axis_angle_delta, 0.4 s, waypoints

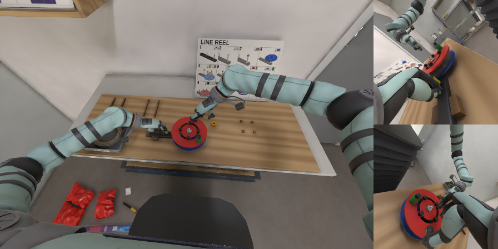R 462 -26 126, -1 1 -100, -36 93 1, 29, tips 13 10 91, 13 68 91, 5 36 62. L 443 159 39, 8 -29 -95, -25 92 -30, 0, tips 12 -43 102, 19 -46 105, 4 -40 103. Base. Camera 124 6 587, 56 6 -83, 8 -100 -1

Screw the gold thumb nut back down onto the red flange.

right position: 5.3 -5.6 -2.7; rotation: -0.07 -0.12 -0.99 4.3; gripper: 3.0; thumb: 0.0 -0.1 0.0; index: 0.0 0.0 0.0; middle: 0.0 0.0 0.0
left position: -0.1 0.1 -1.7; rotation: 0.92 0.38 -0.04 1.3; gripper: 0.0; thumb: 0.1 -0.4 -0.2; index: -0.1 0.8 -0.3; middle: 0.0 0.2 0.0
base: 0.0 0.0 0.0
